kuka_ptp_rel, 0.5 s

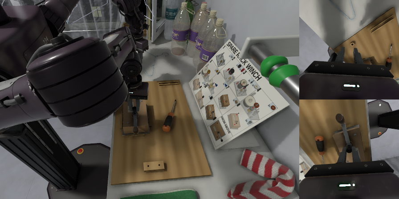R joints 116 17 -109 113 -70 18 106, 388 -19 125, 0 0 -100, -98 18 0, 17. L joints 133 58 -128 121 -79 18 16, 411 270 155, 0 0 -100, 76 -65 0, 28. Torso joints 722. Base. Camera 411 -460 626, 6 69 -72, 100 -9 0

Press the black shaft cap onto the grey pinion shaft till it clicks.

R: PTP_REL {A1 -0.44, A2 -0.02, A3 -0.24, A4 0.17, A5 0.22, A6 -0.59, A7 0.14}
R: GRIP(0.0)
